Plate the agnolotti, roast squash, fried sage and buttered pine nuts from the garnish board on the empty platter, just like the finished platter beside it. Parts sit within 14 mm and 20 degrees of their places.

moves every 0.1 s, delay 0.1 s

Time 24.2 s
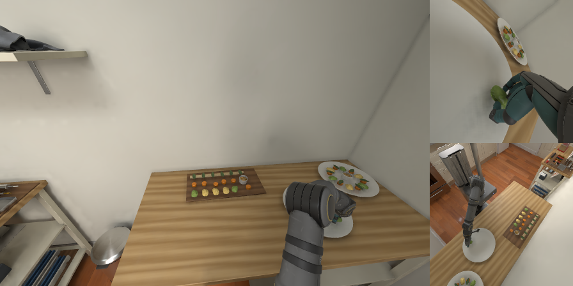C531 R642662359510599488578500562012t514522590i514556592m505537561e560575314

R499512501
R499510501
R499507500
hold
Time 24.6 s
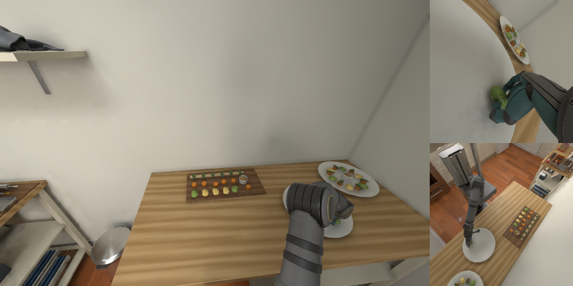C531 R641666359510599488578500562012t514522590i514556592m505537561e561576314

R500501500
hold
hold
hold
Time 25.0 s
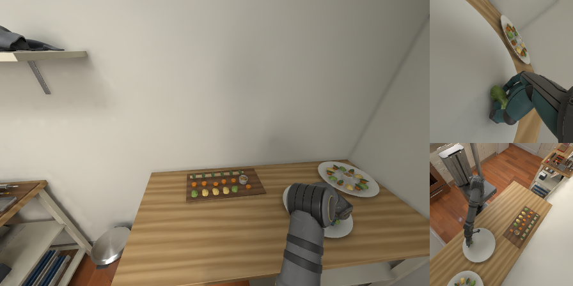C531 R642667359510599488578500562012t514522590i514556592m505537561e561577314

Rt500499501i500501501
R500499500t499493503i499507503m500500501
Rt499488504i498515504
R500497500t499487503i499516503m500500501
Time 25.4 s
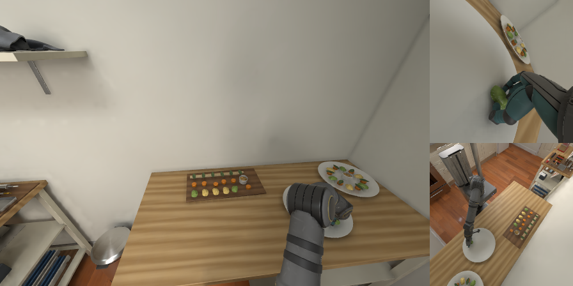C531 R642667359510599488578500562017t514518592i514559593m505537561e561576314

R499488500t499488502i499515502
R495479501500499501500t500493501i500511501e488492498
R477473506500498501500i500504500e474485496
R455474511501496501500i500499500e461480494
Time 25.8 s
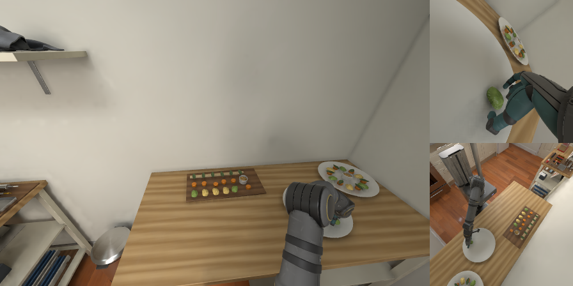C531 R641662359509599488578500563039t513505595i513576596m505537562e560575314

R436482515501494501500i500497500e456477490
R426490517501491501500e456478486
R422496518501488501500e461480482
R421499518501485502500e465482481
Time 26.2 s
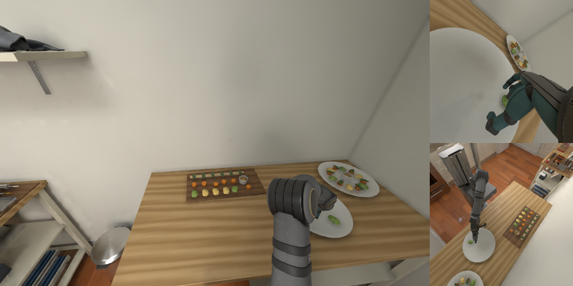C531 R620657364509599490573500568038t513504595i513574596m505537562e547568311

R420500518501484502500e469485480
R420500518501484503500e470488481
R420500518501484503500
R421500518501484503500
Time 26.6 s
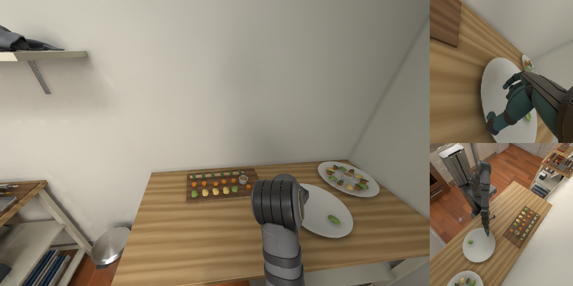C531 R593656370509599494559500581038t513504595i513574596m505537562e535562304

R421500518501484503500
R421500518501485502500
R421500518501485502500
R420500518501484503500
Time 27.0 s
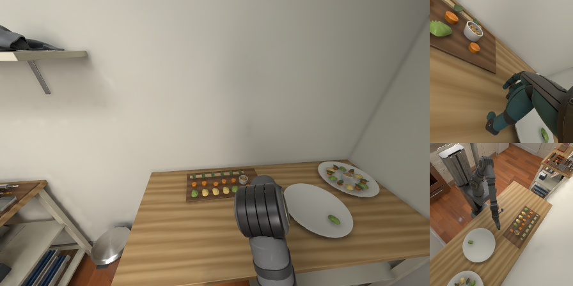C531 R566656376507600496544500590038t513504595i513574596m505537562e526561299

R421500518501484503500
R421499519501484503500
R421500518501484503500
R421500518501484503500
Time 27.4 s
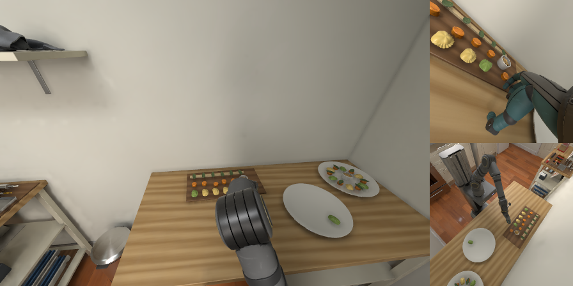C531 R539656382505600499526500596038t513504595i513574596m505537562e517562296

R421500518501484503500
R421499518500484503500
R421499519500485503500
R422500518500486503500e476521506
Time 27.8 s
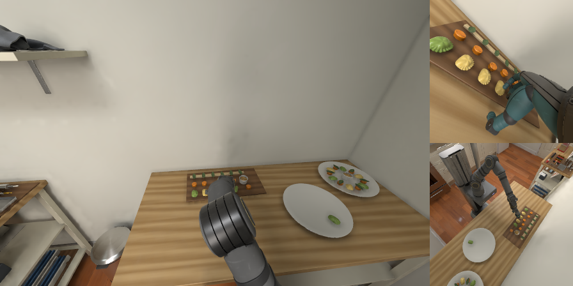C531 R512656388502600500508500600038t513504595i513574596m505537562e510566296

R423501518500488503500e473525506
R428502517500490502500
R439504514
R453507511
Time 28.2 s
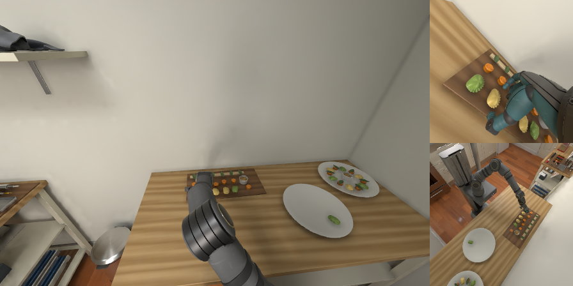C531 R487657394500600499495501600038t513504595i513574596m505537562e502574298

R469507507501499501500
R483507504
hold
hold
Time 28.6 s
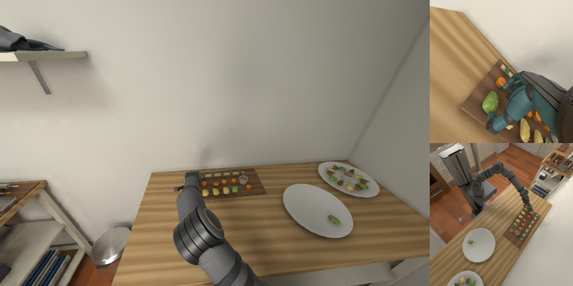C531 R476660396500600500493500600038t513504595i513574596m505537562e496582300

hold
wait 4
R502499501
hold
hold
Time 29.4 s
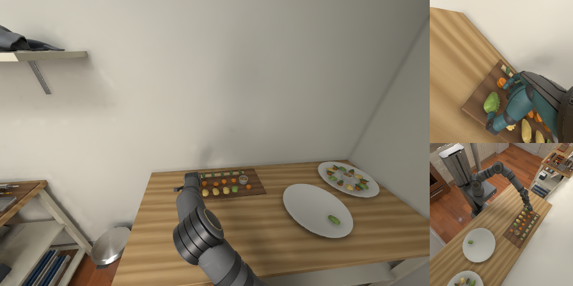C531 R476660396500600500493500600038t513504595i513574596m505537562e496582300

hold
R502505500
R502510499500501500500
R502514499
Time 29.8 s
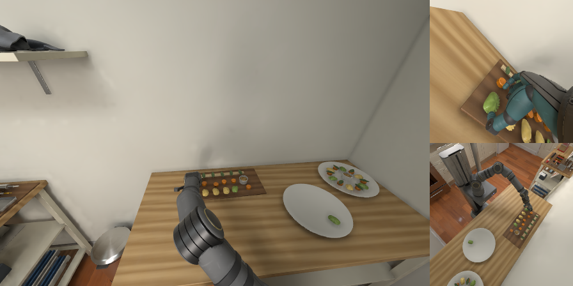C531 R476661396500600500493500600038t513504595i513574596m505537562e496582300

R502515500
R501512500500501500500
R501508501
R501504500
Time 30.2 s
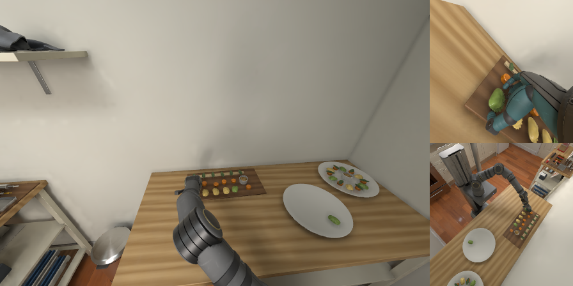C531 R476665396500600500494500600038t513504595i513574596m505537562e495584301

hold
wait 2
R500500500t500503498i500497497
R500501500t500505495i500495495
R500502500i500495496
